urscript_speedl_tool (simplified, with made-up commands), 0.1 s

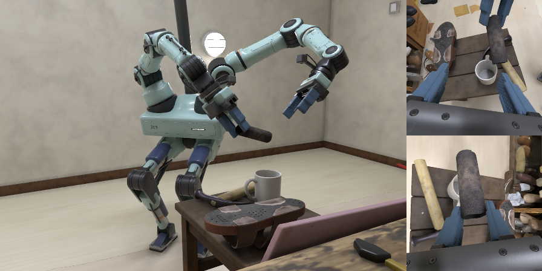R 104 178 953, 60 79 -12, 54 -50 -68, 39. L 271 128 976, -64 68 -37, -22 30 93, 80. Camera 811, 0 20 98, 100 2 0

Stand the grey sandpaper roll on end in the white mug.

right: speedl(in_tool([0.027, 0.038, 0.019, 0.09, -0.29, -0.64]), a=5)
right: rq_move(164)
left: speedl(in_tool([0.000, 0.000, 0.000, 0.00, 0.00, 0.00]), a=5)
left: rq_move(37)
